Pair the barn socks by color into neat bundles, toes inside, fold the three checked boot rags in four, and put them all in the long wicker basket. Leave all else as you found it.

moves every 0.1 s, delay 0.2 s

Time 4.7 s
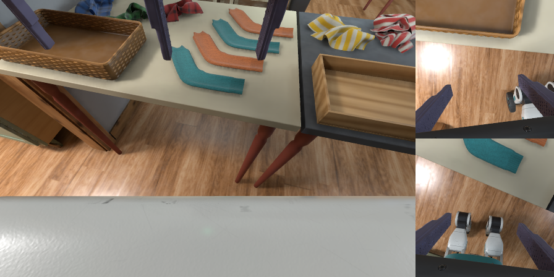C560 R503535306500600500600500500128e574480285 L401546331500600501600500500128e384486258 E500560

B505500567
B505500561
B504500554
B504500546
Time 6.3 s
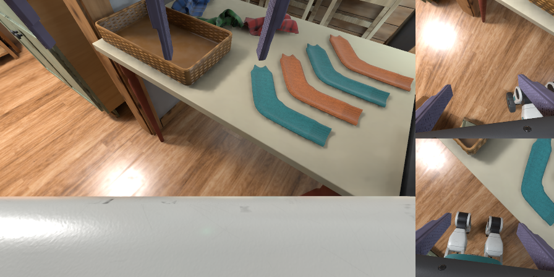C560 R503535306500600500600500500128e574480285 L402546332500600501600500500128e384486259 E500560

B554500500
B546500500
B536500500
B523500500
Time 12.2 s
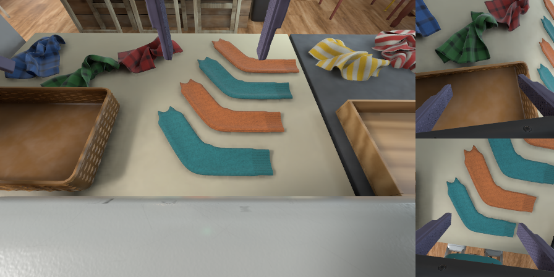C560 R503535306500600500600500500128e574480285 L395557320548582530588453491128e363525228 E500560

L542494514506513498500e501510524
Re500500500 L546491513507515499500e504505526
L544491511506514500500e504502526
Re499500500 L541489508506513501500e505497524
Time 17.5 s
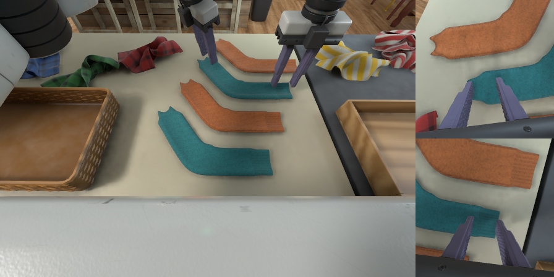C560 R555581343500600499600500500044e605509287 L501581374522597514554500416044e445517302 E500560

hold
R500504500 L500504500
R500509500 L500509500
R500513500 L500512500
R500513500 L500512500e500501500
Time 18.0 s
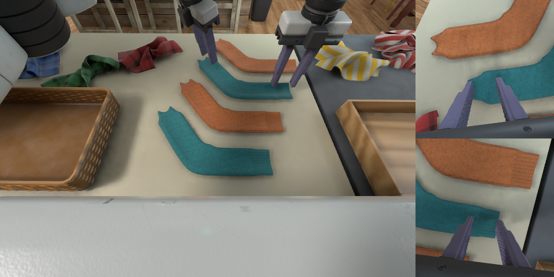C560 R555582343500600500600500500044e605509287 L501582375522597514555500416044e445518302 E500560

R500511500 L500510500e501500500
R500507500 L500506500e501502501
R500507500 L500507500
R500508500 L500509500
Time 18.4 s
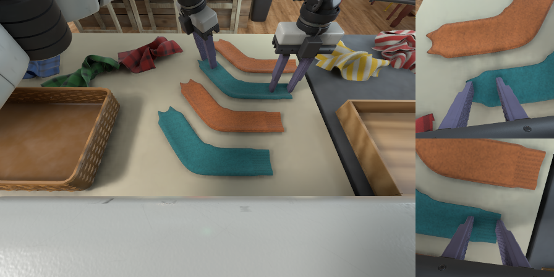C560 R555587343500600500600500500044e605511288 L501586375522596515555500416044e445519303 E500560

hold
hold
R500506500 L500506500
R500503500500500500493 L500503500499501501493
R499503500
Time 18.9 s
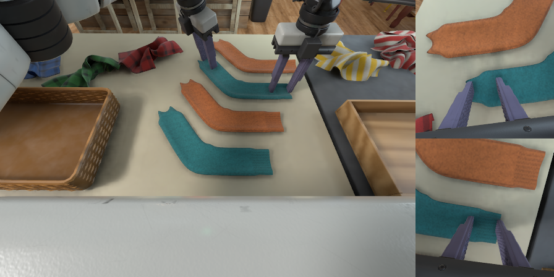C560 R555587343500600500600500500044e605511288 L501586375523596514555500416044e445519303 E500560

R498503500500500501490 L501503499500500501490
R497503500499500501490 L501503498
R497503500499500500490 L502503497
R496503500500500500490 L502503496
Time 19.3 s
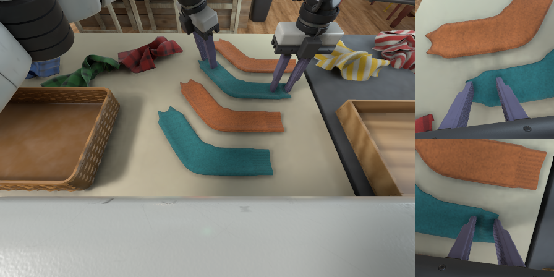C560 R555586343500600500600500500034e605511288 L502586374522597514554500416044e445518303 E500560

R496503500500500500496 L501503497500500500490
R495503499 L502503496500500500490
R495503500500500500493 L502503497500500500490
R496503500 L502503497
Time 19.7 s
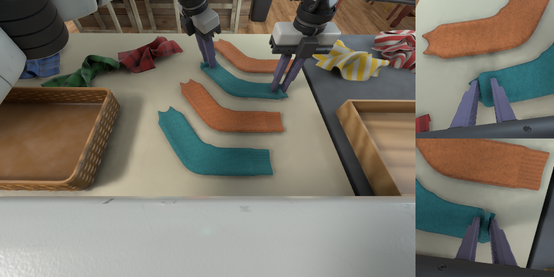C560 R553587343500600500600500499020e604511288 L502586373522596514555500416023e444518303 E500560

R497503500 L501503498
hold
L501503499
hold
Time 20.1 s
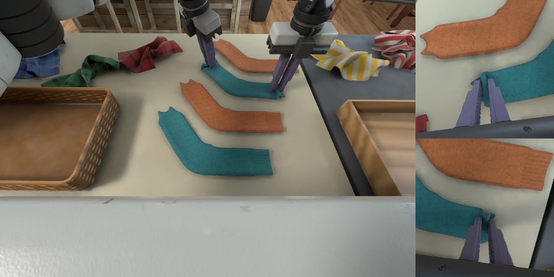C560 R552587343500600501600500499013e603511289 L503586372522596514554500416013e443517303 E500560

R499503500499500500493 L501503499500500500493
R499503500499500500493 L501503499500500500493
R499503499500500500493 L500503499499500500493
hold
R500503500
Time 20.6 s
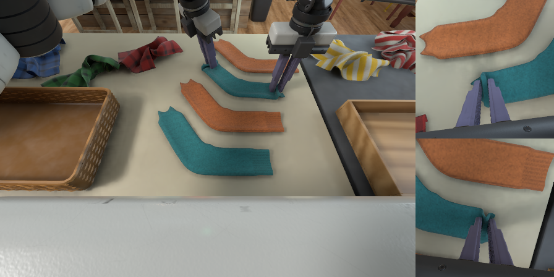C560 R551587343500600500600500499004e603511289 L503586372522596514555500416013e443517303 E500560

L500503500500500501500
hold
hold
hold
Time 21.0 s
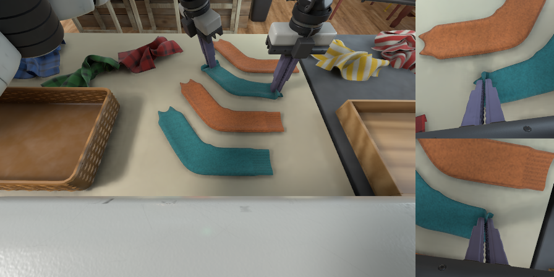C560 R551587343500600501600500499004e603511289 L503586372522597514554500416004e443517303 E500560

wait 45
R500498499 L500498500
R499492499 L500492499
R499484499 L500484498500500500495
R498478498 L499479497
R498476498 L499476497
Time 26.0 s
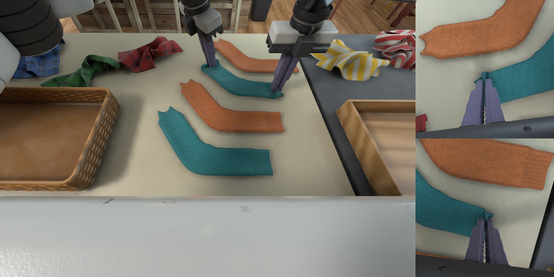C560 R551584342500600500600500499004e603509288 L504583371522597514554500416004e443515302 E500560

R498477498 L500476497
R498478497 L500478496
R496480495 L499481494
R494483490e500489496 L496484488e486485496
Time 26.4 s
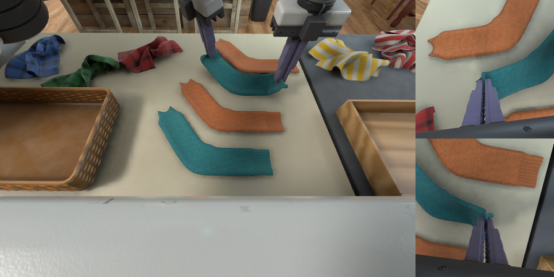C560 R550574341500600501600500499004e603505287 L503573370522597514554500416003e442511301 E500560

R491487482499500500500e502489494 L492486482e477483495
R488488475 L489487475e469484493
R487488470 L486489470e466485491
R485489466 L484490466e465486489
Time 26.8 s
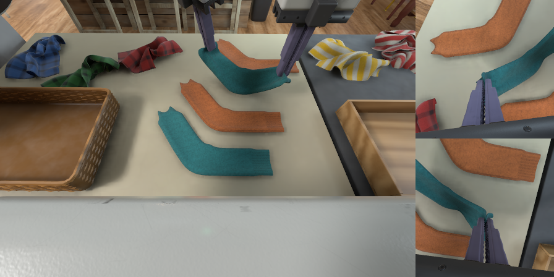C560 R547567336500600500600500499004e603501285 L501566363522597515555501416003e433504299 E500560

R484490465 L484490464e466487487
R484492465 L484492465e469489487
R485495466 L484495466e471493487
R485499466 L484498466e473494486
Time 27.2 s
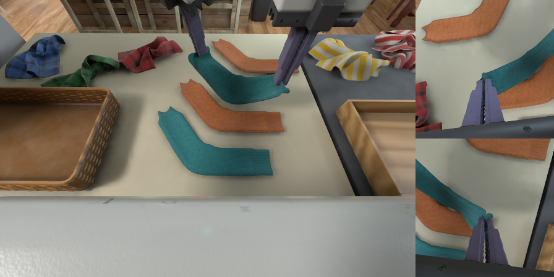C560 R540562321500600501600500499004e605497282 L494562349522596515555501416003e417498293 E500560

R485501466 L484501466e474495486
R484503464 L484504464e474497485
R483505463 L483505463e474498484
R483505463 L483505463e475498483
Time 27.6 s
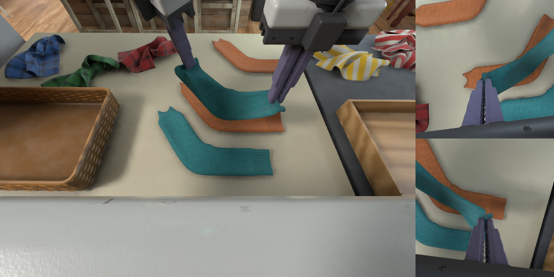C560 R534562306500600500600500499004e604494281 L487561333522596515554500416003e405496287 E500560

R484505464 L484505464
R485505467 L485505467
R486505471 L487505471
R489504476 L489504477
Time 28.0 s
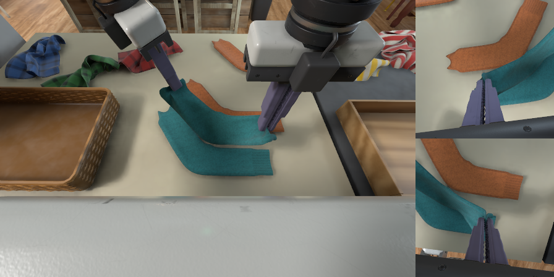C560 R527564289501600500600499499004e600491282 L480563317522596515554500416003e395496279 E500560

R492503482e493493500 L492503482
R496501490 L496502490
hold
hold
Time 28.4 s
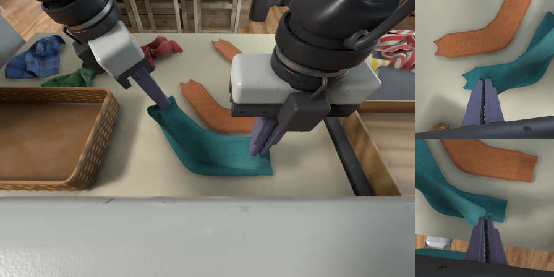C560 R522565280500600500600500499004e597488282 L476565308522597514554500416003e390497276 E500560

hold
hold
hold
L500500500
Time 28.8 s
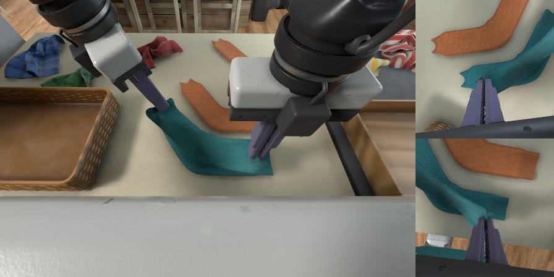C560 R522565280500600500600500499004e597488282 L476565308522597514554500416003e390497276 E500560

hold
R499503499 L499502499
R498508496 L498507496
R498512495 L498512494
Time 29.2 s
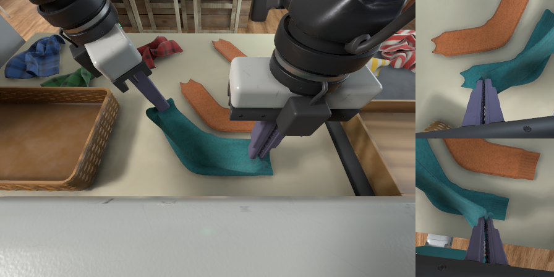C560 R522565280500600500600500499004e597488282 L476565308522597514554500416003e390497276 E500560

R498514494 L498514494
R499515496 L498514497e498502500
R500513501 L500514501
R502512504 L502512504
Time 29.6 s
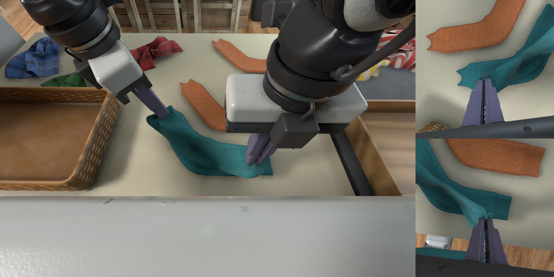C560 R522571278500600500600500499004e595489284 L475570305522597514554500416003e389499275 E500560

R503512506 L503512506
R503511507 L503511507
R503510507 L503511507
R503510507 L503510507
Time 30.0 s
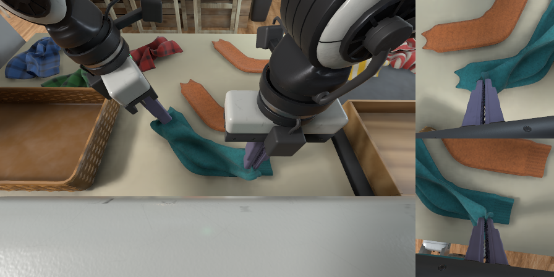C560 R522577279500600500600500499004e595493286 L476576307522597514554500416003e390501278 E500560

R503510507 L503509507
R503509506 L502509506
R502508506 L502509506
R502507505 L503507506
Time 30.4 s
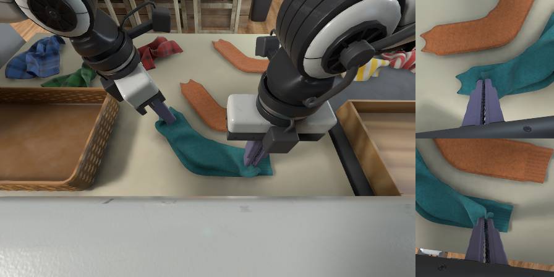C560 R524581282500600500600500499004e596496287 L477580310522597514554500416003e392503281 E500560

R502506505 L503506505
R501504503e501499499 L501504503
R500502501 L500502501
hold
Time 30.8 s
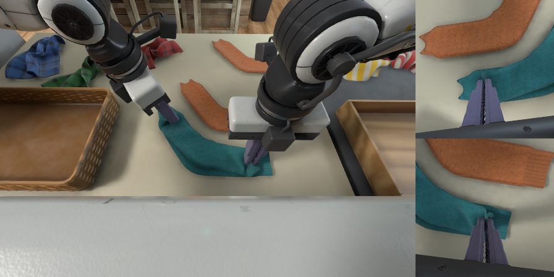C560 R525584285500600500600500499004e597497287 L478583313522597514554500416003e393504282 E500560

hold
R499499498 L499499497
R497499495 L497499495
R497499494 L496499494
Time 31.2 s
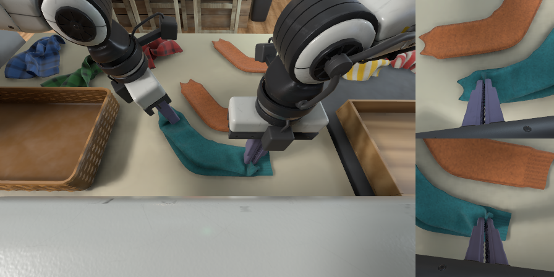C560 R524584284500600500600500499004e597496287 L478583312522597514554500416003e393504282 E500560

R497499495500500500508 L496499495500500500510e496496495
R499499497 L497499498
R502500498500499500521 L497500501500500500522
R504500500 L497500504
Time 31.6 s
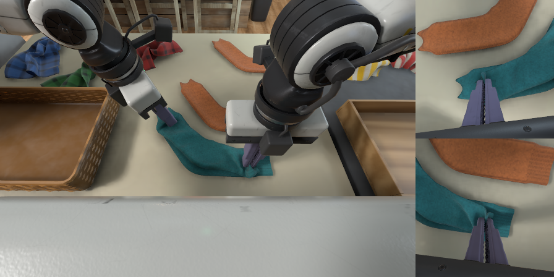C560 R523584282500600500600500499004e595496288 L477583310522597514554500416003e391503280 E500560

R505500500500500500533 L497500505500500500532
R506500500 L497500505
R506500500500500500540 L497500505500500500513
R506500500500500500540 L497500505
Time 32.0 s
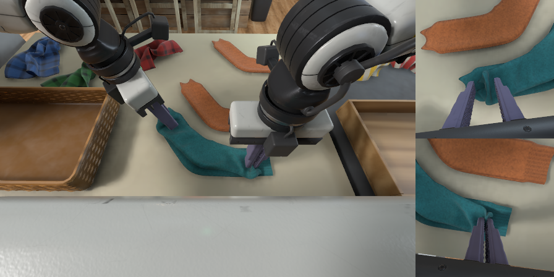C560 R525584282500600500600500500006e598496286 L475583312522597514554500416037e390503280 E500560

R506499500500500500525 L498499504
R506493500 L498494503
R505486500 L499488503500500500503
R505479500 L499483503
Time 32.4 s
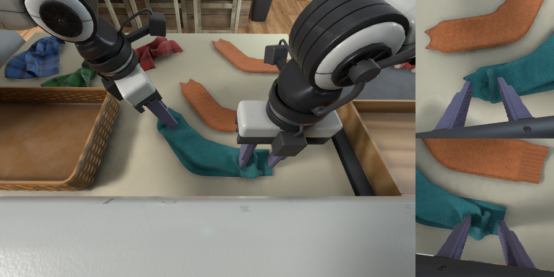C560 R528582282500600500600500500052e601496284 L474582314522597514554500416050e390504279 E500560

R505476500500500500504 L499481502
R504478500e506490490 L499482502
R503483500e504491492 L499486501
R502491500 L499492501
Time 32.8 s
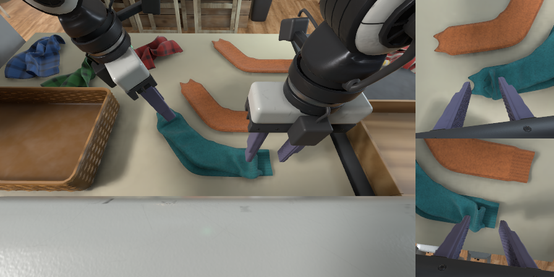C560 R530573282499600500600501500056e604493280 L474574315522597514554500416053e389501278 E500560

R501497500 L500497501500500500503
L500500500
hold
hold
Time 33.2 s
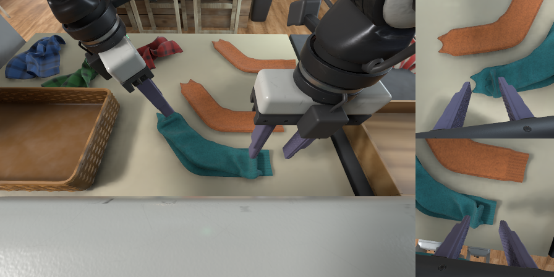C560 R531571282500600500600500500056e605492279 L474572315522597514554500416053e389501277 E500560

hold
hold
R504499503 L500504500496500504500
R509497506 L501509500492500507500
R514495510 L503513500491501508497
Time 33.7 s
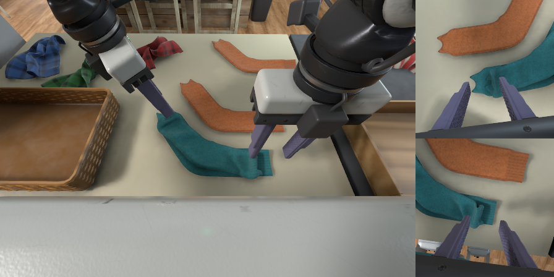C560 R531570283500600500600500500056e606493279 L473573315520597512554499416056e391501279 E500560

R517494512 L502515499491501508500
R520493513 L501516499491501508500
R521493515 L501515499492500507500e522501514
R522492516 L500512499495500504500
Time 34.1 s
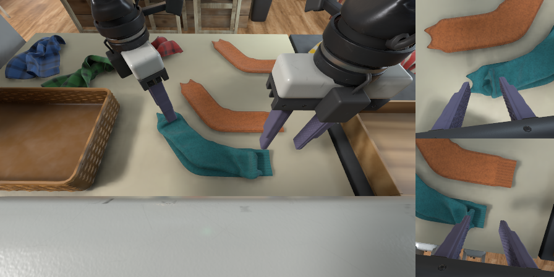C560 R538568288499600500600501500056e613496274 L474579315508600497554494416054e401501287 E500560

R521492515 L500510500
R519493514 L500510500
R518494513e507502491 L500509500
R515495510 L500507501
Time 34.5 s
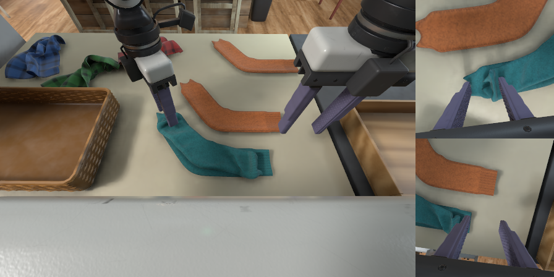C560 R547564294499600500600501500056e619500269 L474584315504600493554492416053e404502289 E500560

R511495508 L500505500
L500503500
R502500501
L500502500500500500500
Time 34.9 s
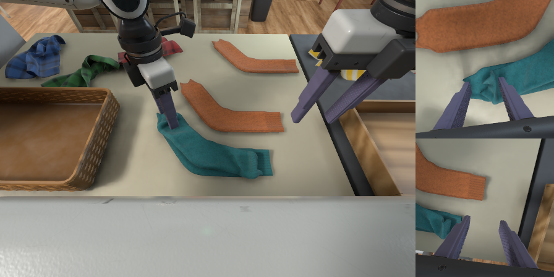C560 R552562298499600500600501500056e621500267 L474586315504600493554492416053e404503290 E500560

hold
L500502500500500500494
L501502499499500500500
L501502499498500499488
L501502498
L501502497498500499492
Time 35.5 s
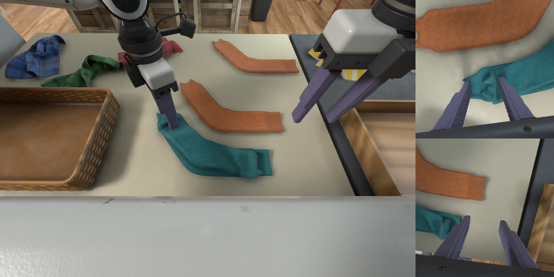C560 R553563298500600500600500500056e621500267 L475586315504600493554492416042e404503290 E500560

L502502496498500499500
L502502496498500499495
L503502495498500499500
L503502495498500499493
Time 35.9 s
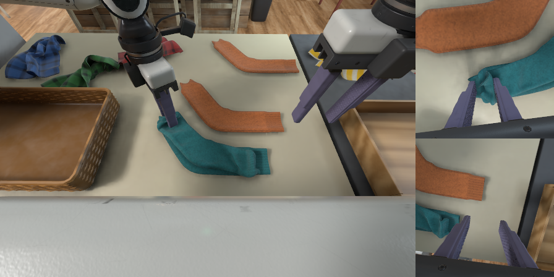C560 R553563298500600500600500500056e621500267 L475586314506599491554490416028e404504290 E500560

L502503495498500499500
L502503496497500499494
L502503495497500499500
L502502495498500499492
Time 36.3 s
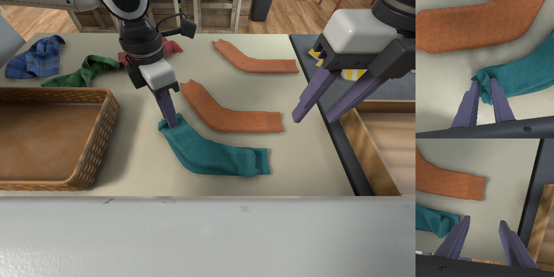C560 R552563298500600500600500500056e621500267 L476586312507599489554487417016e404505290 E500560

L502502495499500499492
L502502497
L501502498
hold
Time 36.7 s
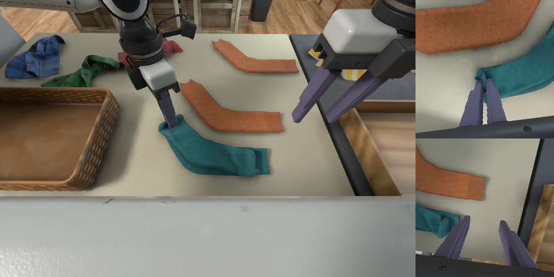C560 R553563298500600500600500500056e621500267 L477586311508599488554485417007e404505290 E500560

hold
L501496498
L501489497501500501500
L502484497502500501500
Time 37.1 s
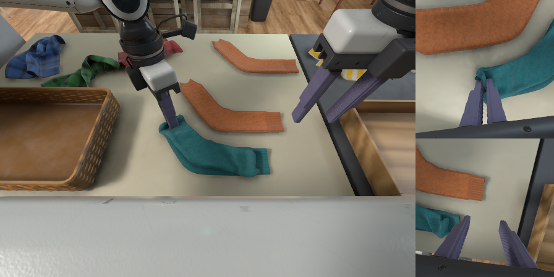C560 R553563298500600500600500500056e621500267 L477586310508599487554485417007e404505290 E500560

L503481497502500502500e505486497
L503481496503500502500e505484496
L504482493503500502500e505485496
L505484491503500502500
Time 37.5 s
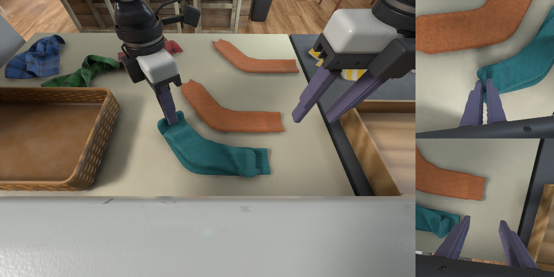C560 R553563298500600500600500500056e621500267 L478578309506599491554489417007e405499288 E500560

L507486490504500503500
L507490489504500503500
L507494489504500503500
L507496489504500502500
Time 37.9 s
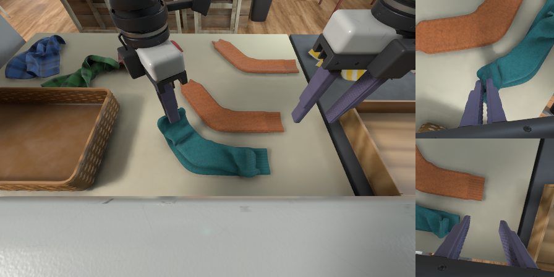C560 R552563298500600500600500500056e621500267 L481572305502600497554496416007e408493287 E500560

L508497488504500502500
L508498488504500503500
L508499488504501503500
L507501489504500503500
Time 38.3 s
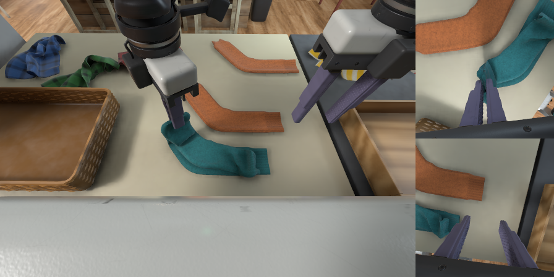C560 R553563298500600500600500500056e621500267 L484571299498600503554504416007e413489287 E500560

L507504489504500503495
L507507489504500503500e518490499
L507509489505500502500
L506510490505500502500
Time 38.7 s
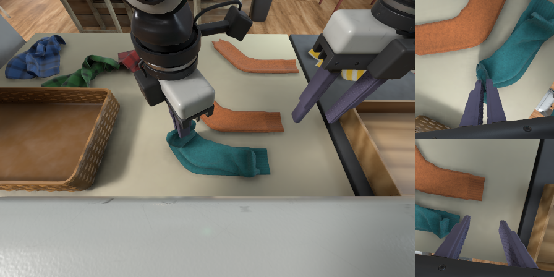C560 R553563298500600500600500500056e621500267 L488572295493599510554512417005e420485287 E500560

L505510491504500503500
L505510493503500503500
L504510494503500502500
L503510495503500501500
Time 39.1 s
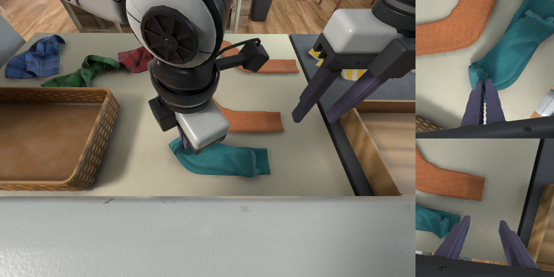C560 R552563298500600500600500500056e621500267 L490577291489598516553520418005e428482287 E500560

L502510496503500501500
L502509497503500501500
L502507498502500502500
L501503499
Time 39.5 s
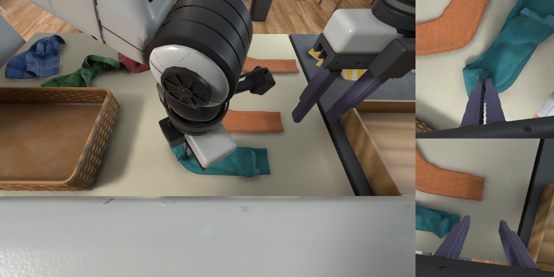C560 R552563298500600500600500500056e621500267 L491581289487597521553524419005e434482288 E500560

hold
hold
R502499503 L500501500
R505498505500500500497 L500503500501500500510
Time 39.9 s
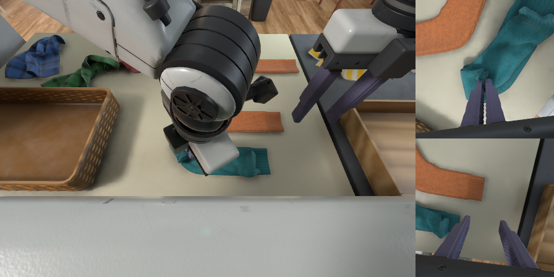C560 R553563298500600500600500500056e621500267 L491582288486597521552525419005e436482288 E500560

R508498507 L500503500501500500508
R510498508 L500501500500500500521
R511497510
R512496511500500499497 L500498500499500500521
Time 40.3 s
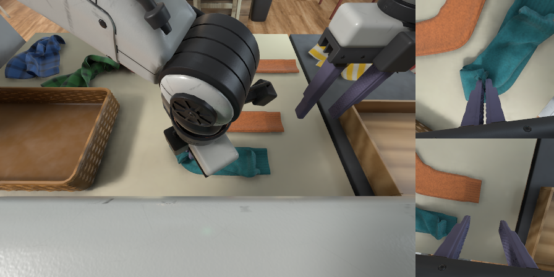C560 R556562301500600500600500500053e622501266 L491583288486597522552526419009e436482288 E500560

R514496512 L500491500496500497500
R515496513 L499484501492500494523
R515496513 L499481502489500493500
R515496513 L499482502489500494500
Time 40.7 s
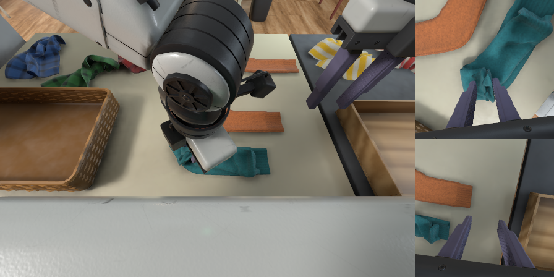C560 R561560306500600500600500500050e623503265 L491579289491598516553518417036e429483288 E500560

R515496513 L497490505490500494500e474511500
R515496513500501500496 L495499508490500494503e475514501
R514497513 L493504511489500494500
R513497512500500500495 L492504512490500494500
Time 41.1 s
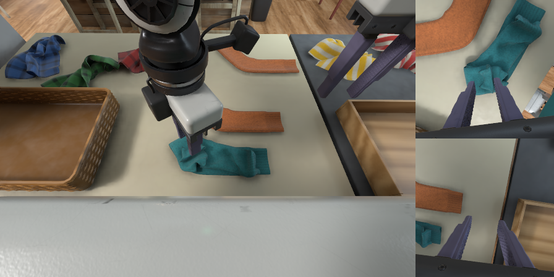C560 R568558312500600500600500500050e624504264 L490574291500600500554499416039e417489288 E500560

R511497510e500497498 L491504513490500494500
R510497509 L492504512490500493503
R508497508 L493504511491500493500
R506498505 L495503508491500494500
